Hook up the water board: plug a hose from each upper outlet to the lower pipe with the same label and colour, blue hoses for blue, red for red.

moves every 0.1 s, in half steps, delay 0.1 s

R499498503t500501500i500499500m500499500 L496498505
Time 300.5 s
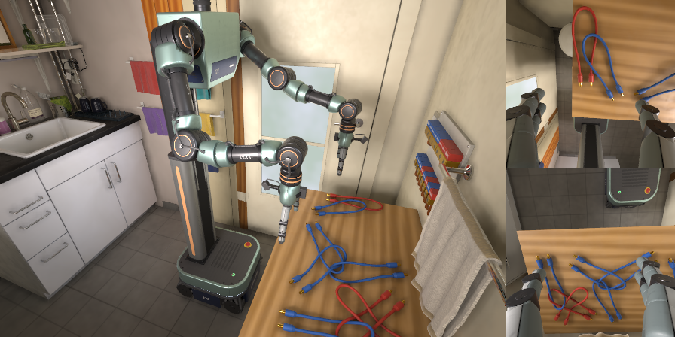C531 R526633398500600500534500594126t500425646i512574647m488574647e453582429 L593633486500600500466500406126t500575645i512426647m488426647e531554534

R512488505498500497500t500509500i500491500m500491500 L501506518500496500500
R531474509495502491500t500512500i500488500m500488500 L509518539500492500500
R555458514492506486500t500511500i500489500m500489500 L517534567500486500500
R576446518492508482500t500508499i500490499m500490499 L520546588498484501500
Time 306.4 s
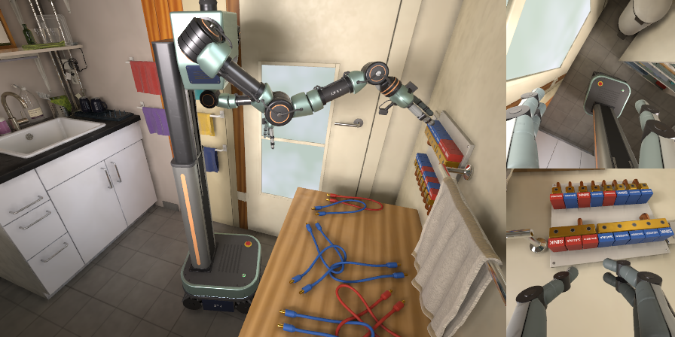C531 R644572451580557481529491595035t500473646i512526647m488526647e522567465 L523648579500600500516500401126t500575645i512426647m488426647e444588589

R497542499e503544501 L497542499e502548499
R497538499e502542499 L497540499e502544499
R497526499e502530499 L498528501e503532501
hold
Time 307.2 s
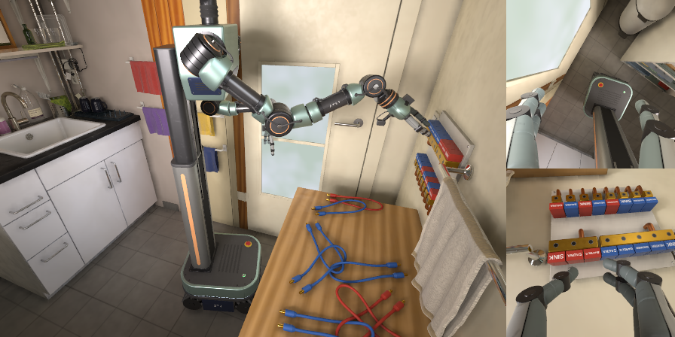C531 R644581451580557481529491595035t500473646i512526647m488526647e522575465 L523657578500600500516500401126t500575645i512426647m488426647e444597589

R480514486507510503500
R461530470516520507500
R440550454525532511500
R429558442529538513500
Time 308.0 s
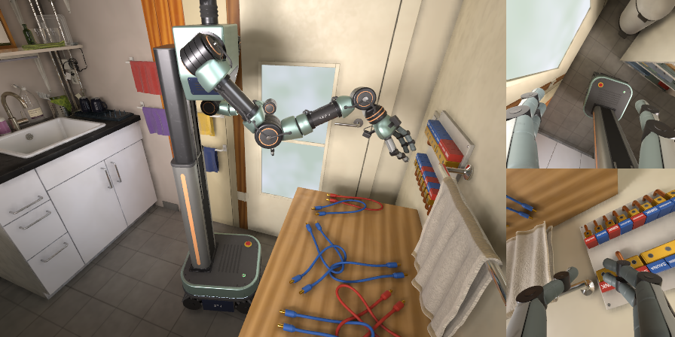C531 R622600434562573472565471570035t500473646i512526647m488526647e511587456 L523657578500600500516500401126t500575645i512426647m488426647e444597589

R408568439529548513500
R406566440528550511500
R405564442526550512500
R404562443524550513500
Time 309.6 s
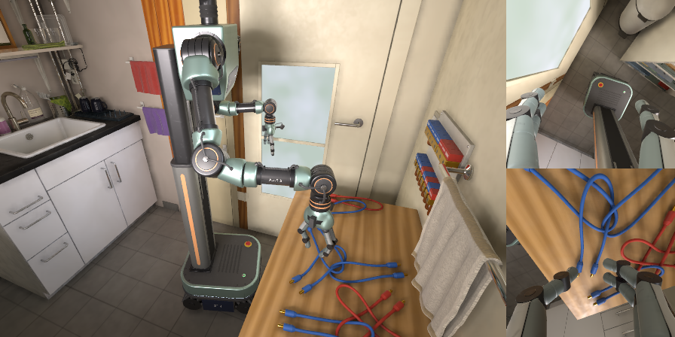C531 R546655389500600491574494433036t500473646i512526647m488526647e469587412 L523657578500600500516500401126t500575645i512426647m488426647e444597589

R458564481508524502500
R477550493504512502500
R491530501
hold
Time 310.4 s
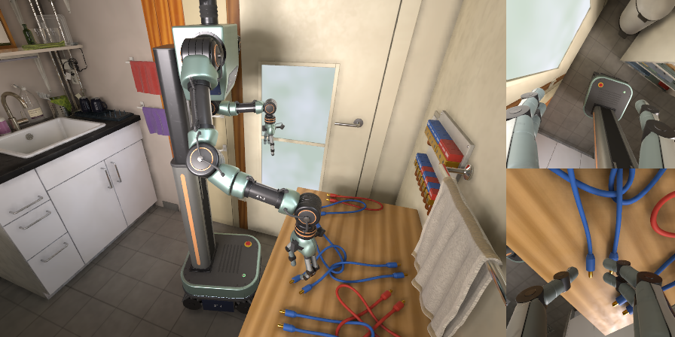C531 R536670385497600498558500419036t500473646i512526647m488526647e466587412 L523657578500600500516500401126t500575645i512426647m488426647e444597589

hold
hold
R502498503
hold
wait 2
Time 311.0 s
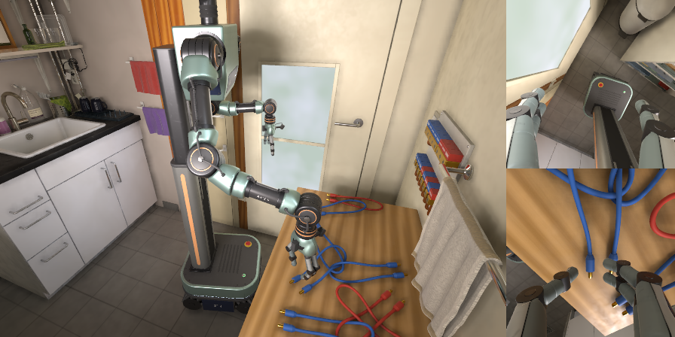C531 R536670385497600498558500419036t500473646i512526647m488526647e467587412 L523657578500600500516500401126t500575645i512426647m488426647e444597589

R498514501498502504500t500502499i500498499m500498499
R497532502495506508500t500508498i500493498m500493498
R499542505493506509500t500503499i500497499m500497499
R500540504494504506500t500508498i500493498m500493498
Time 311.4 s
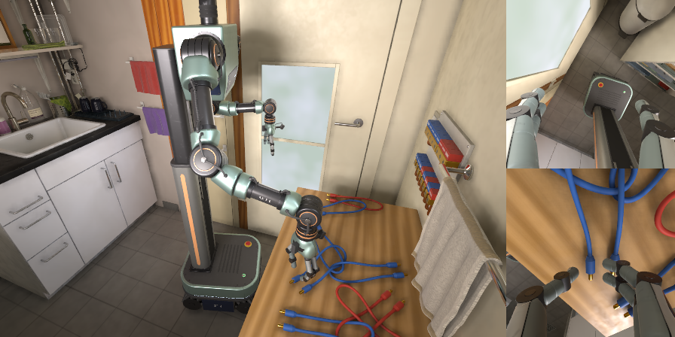C531 R536673385494600497557500418031t500476645i512524646m488524646e470588414 L523657578500600500516500401126t500575645i512426647m488426647e444597589

R499534503496502505500t500498501i500501501m500501501
R497522502i500502501m500502501
R497510502
Rt500498501
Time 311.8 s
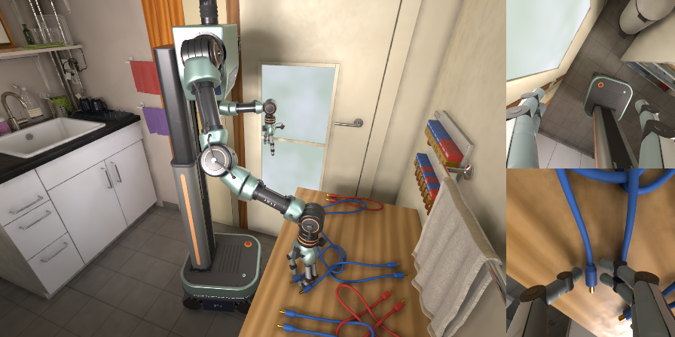C531 R536681385491599494555500417027t500477645i512521646m488522646e475590419 L523657578500600500516500401126t500575645i512426647m488426647e444597589

Ri500503501
hold
hold
Ri500504502
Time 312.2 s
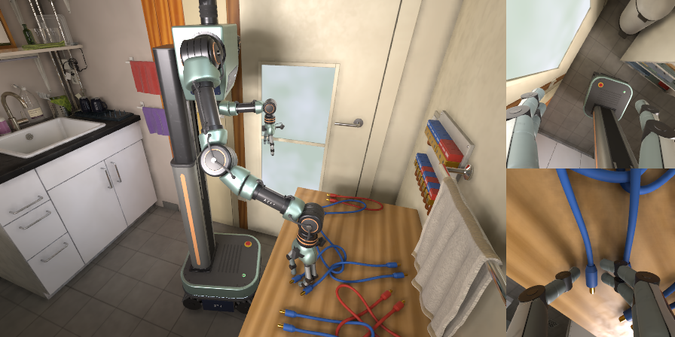C531 R536681385491599494555500417029t500476645i512521646m488523646e475590419 L523657578500600500516500401126t500575645i512426647m488426647e444597589

hold
hold
Ri500505502
Rt500504500i500499502m500496500
R497504499t500505500i500497501m500495500
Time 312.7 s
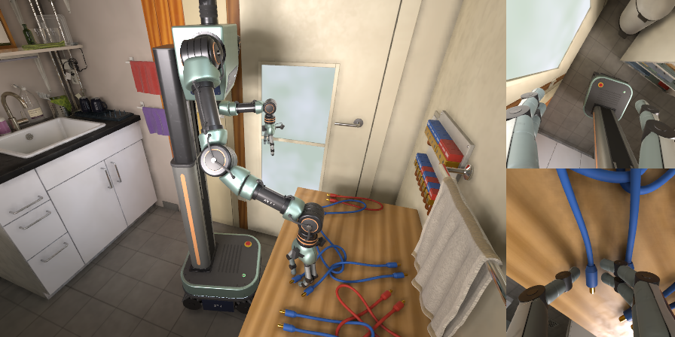C531 R536681385491599494555500417029t500476646i512521646m488523646e475590419 L523657578500600500516500401126t500575645i512426647m488426647e444597589

Rt500505500i500496501
R496504500t500505500i500496500m500495500
Rt500505500i500496500m500495500
Rt500505500i500496500m500495500
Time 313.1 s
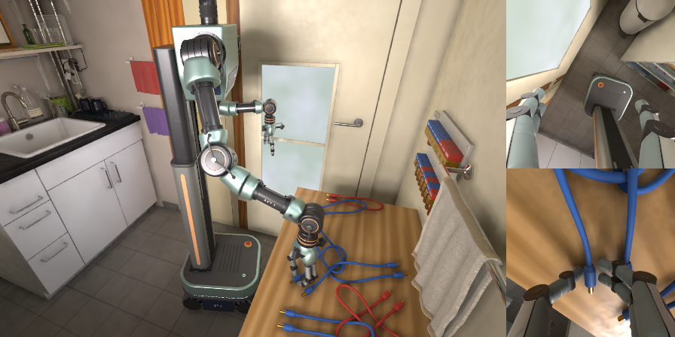C531 R537680385491599493555499417019t500482646i512519646m488517647e475590418 L523657578500600500516500401126t500575645i512426647m488426647e444597589

Rt500501500i500496500m500495500
Rt500499500i500496501m500500499
Ri500496501
Ri500496500m500501499
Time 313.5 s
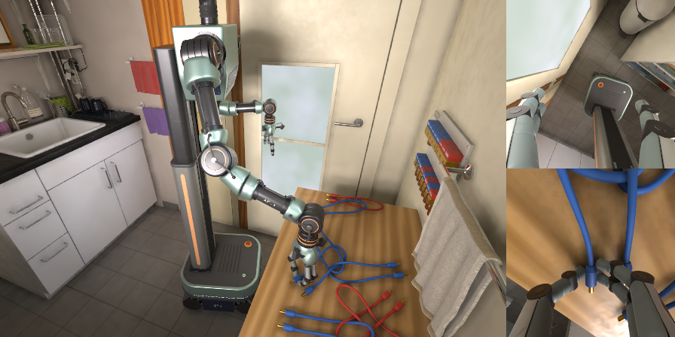C531 R537680385491599493555499417016t500483646i512516646m488516647e475590418 L523657578500600500516500401126t500575645i512426647m488426647e444597589

Ri500495500
Ri500495500
Ri500495500
Ri500495500m500501500
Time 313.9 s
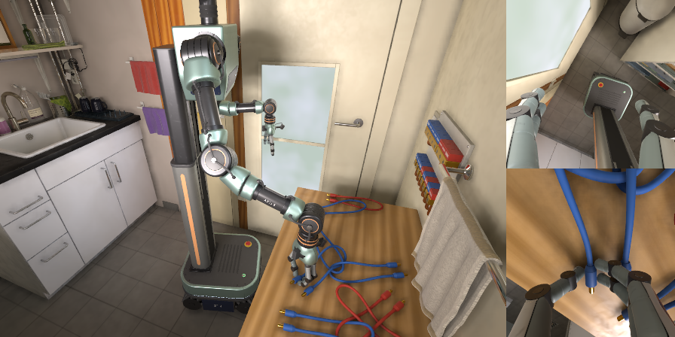C531 R537680385491599493555499417015t500482646i512513647m488517646e475590418 L523657578500600500516500401126t500575645i512426647m488426647e444597589

Ri500495500
Rt500508497i500495498m500496499
Rt500522490i500485493m500485494
R493504504t500533481i500475487m500475489
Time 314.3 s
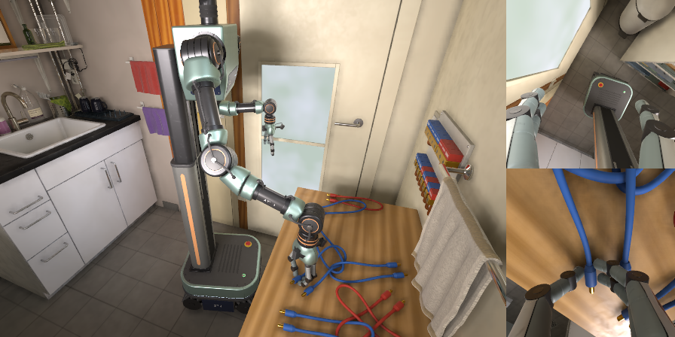C531 R537680385491599493555499417013t500484645i512512646m488516646e475590418 L523657578500600500516500401126t500575645i512426647m488426647e444597589

R493498504t500534478i500472485m500473487
R493490504t500533479
R499474505
R507458508t500528484i500476488m500478490
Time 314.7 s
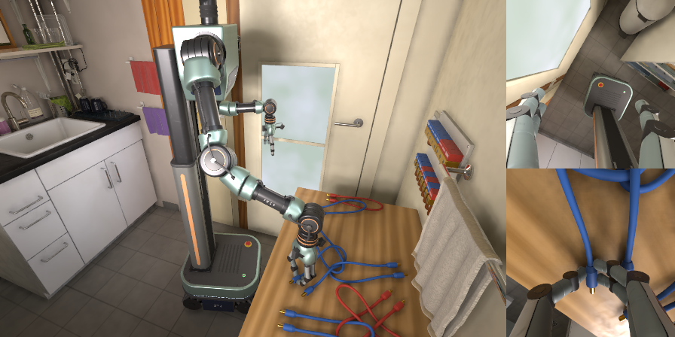C531 R536680385491599494555500417009t500487644i512511646m488515645e474590418 L523657578500600500516500401126t500575645i512426647m488426647e444597589

R517446518t500523488i500480491m500482493
R529438525502502499500
R533432529
R533424529501502497500
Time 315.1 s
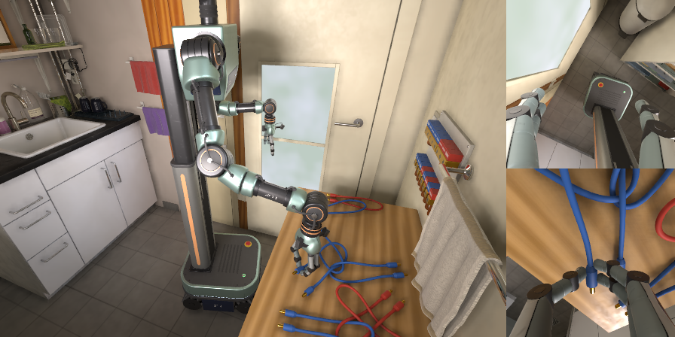C531 R539671388491599494555500416010t500487644i512512646m488515646e473590417 L523657578500600500516500401126t500575645i512426647m488426647e444597589

R529420529502504496500
R524420525503506493500m500481492
R519418521507506491500
R515416517508508490500t500526485i500477489m500479491
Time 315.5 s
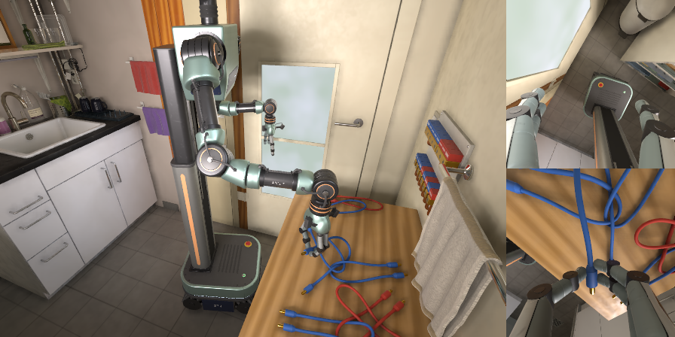C531 R546655394494600496553500415010t500487644i512512646m488515646e473588414 L523657578500600500516500401126t500575645i512426647m488426647e444597589

R513414513507508489500t500529482i500474487m500476489
R512414512506508490500t500532480i500472485m500474487
R510412513504506491500
R507414512504504491500t500532480
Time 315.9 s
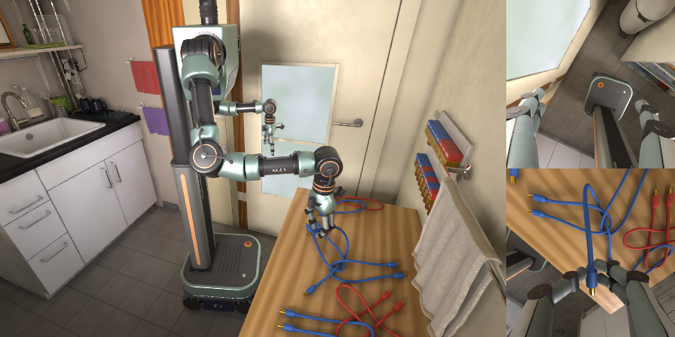C531 R550637396501600500548500412009t500487644i512512647m488515646e470582407 L523657578500600500516500401126t500575645i512426647m488426647e444597589

R506412510
R505414509501502495500
R504414507
R500414504
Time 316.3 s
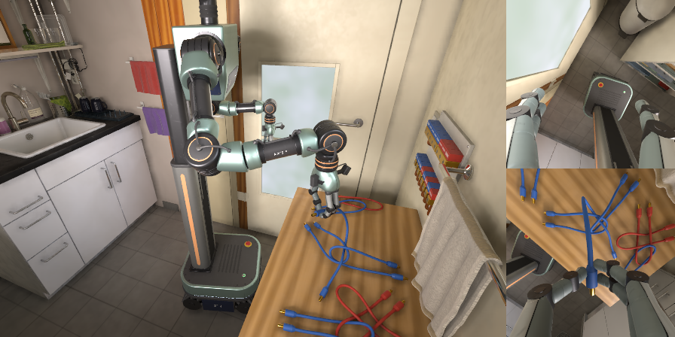C531 R551620398506600501546499411009t500487644i512512647m488515646e470575399 L523657578500600500516500401126t500575645i512426647m488426647e444597589

R498420504502500499500
R495432503
R495444503
R495458503
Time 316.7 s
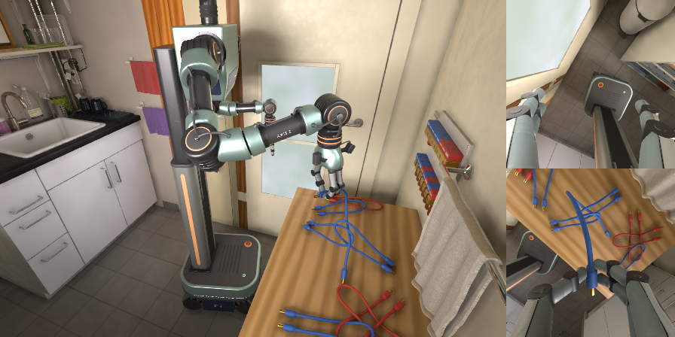C531 R551603399506600502545499411009t500487644i512512647m488515646e471565392 L523657578500600500516500401126t500575645i512426647m488426647e444597589

R495474503
hold
hold
R499498503
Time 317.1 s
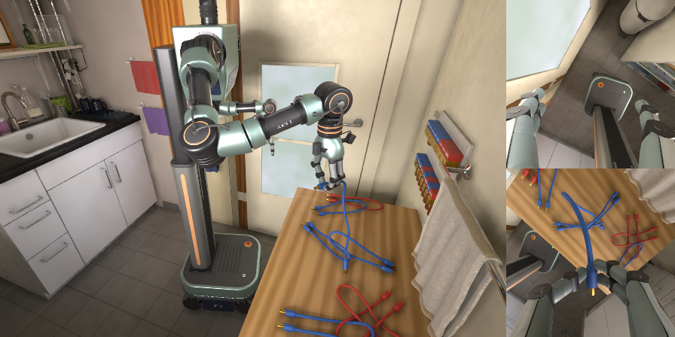C531 R551598399506600502545499411009t500487644i512512647m488515646e471563391 L523657578500600500516500401126t500575645i512426647m488426647e444597589

hold
hold
hold
hold
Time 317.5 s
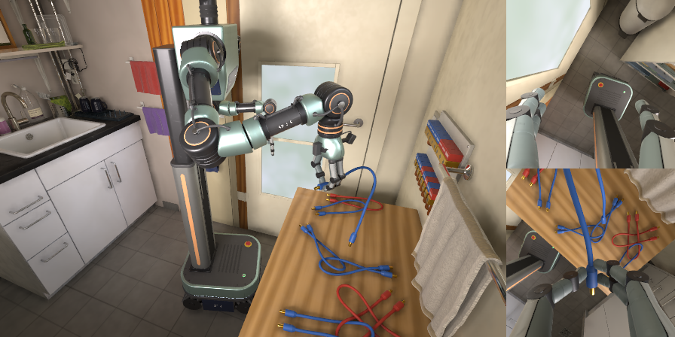C531 R551598399506600502545499411009t500487644i512512647m488515646e472564391 L523657578500600500516500401126t500575645i512426647m488426647e444597589

hold
hold
hold
hold
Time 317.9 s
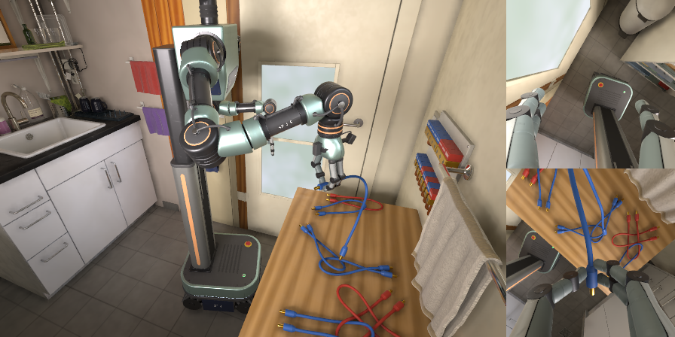C531 R551599399506600502545499411009t500487644i512512647m488515646e472564391 L523657578500600500516500401126t500575645i512426647m488426647e444597589

hold
hold
hold
hold
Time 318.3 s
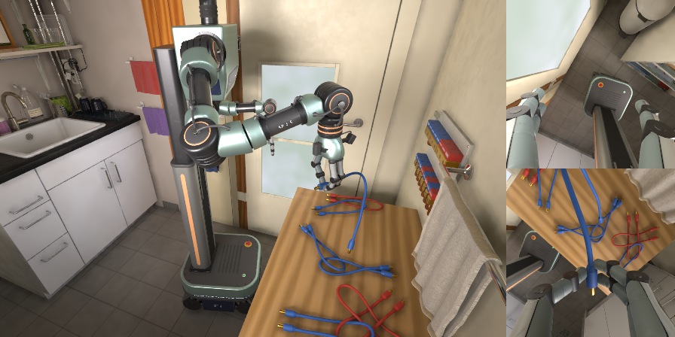C531 R551599399506600502545499411009t500487644i512512647m488515646e472564391 L523657578500600500516500401126t500575645i512426647m488426647e444597589

hold
hold
hold
hold
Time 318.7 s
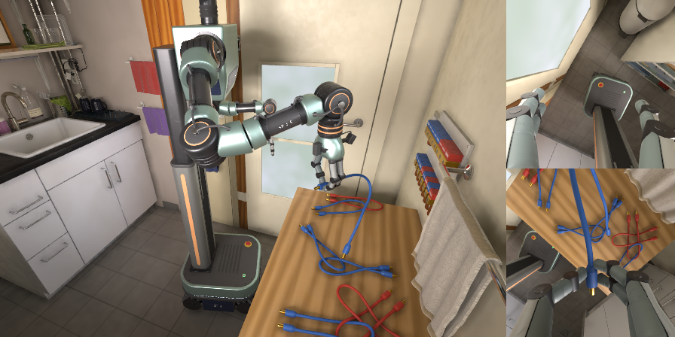C531 R551599399506600502545499411009t500487644i512512647m488515646e472564391 L523657578500600500516500401126t500575645i512426647m488426647e444597589

hold
hold
hold
hold
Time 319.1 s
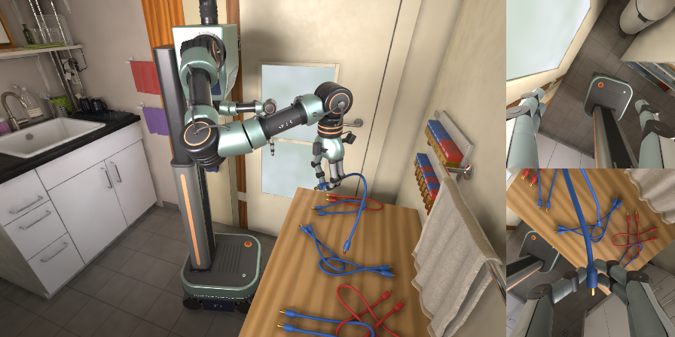C531 R551599399506600502545499411009t500487644i512512647m488515646e472564391 L523657578500600500516500401126t500575645i512426647m488426647e444597589

hold
hold
hold
hold
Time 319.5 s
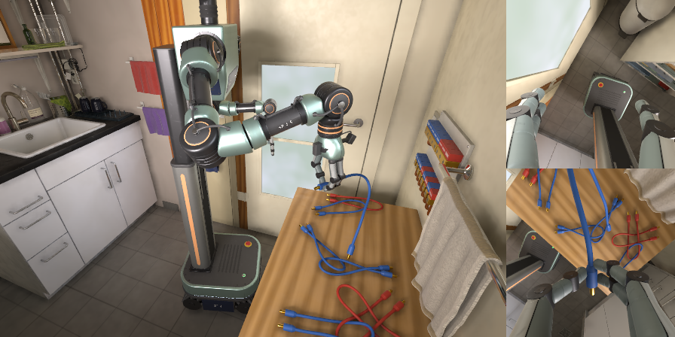C531 R551599399506600502545499411009t500487644i512512647m488515646e472564391 L523657578500600500516500401126t500575645i512426647m488426647e444597589

hold
hold
hold
hold
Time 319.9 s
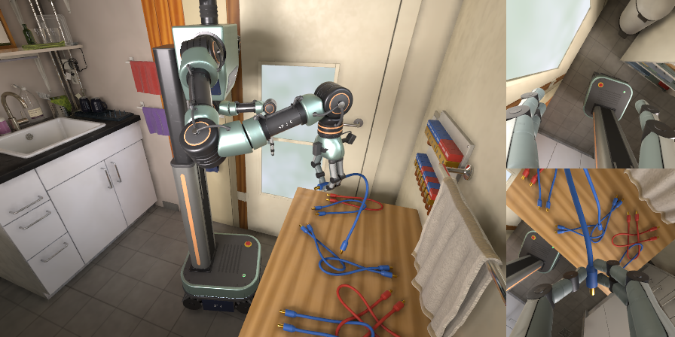C531 R551599399506600502545499411009t500487644i512512647m488515646e472564391 L523657578500600500516500401126t500575645i512426647m488426647e444597589

hold
hold
hold
hold
